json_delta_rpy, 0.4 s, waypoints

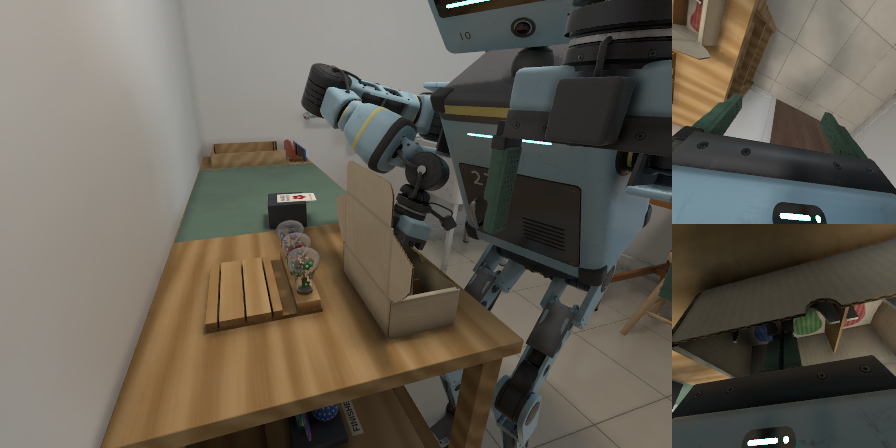R 412 -65 41, 36 -11 -92, 28 96 0, 2. L 540 277 268, 0 0 -100, 0 100 0, 110. Base. Camera 809 366 375, -51 -77 -38, -84 55 0

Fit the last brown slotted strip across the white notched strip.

{"right": {"position": {"x": -0.4, "y": -0.9, "z": -2.0}, "grip": 0.22}, "left": {"position": {"x": 0.3, "y": 0.0, "z": -0.1}}}
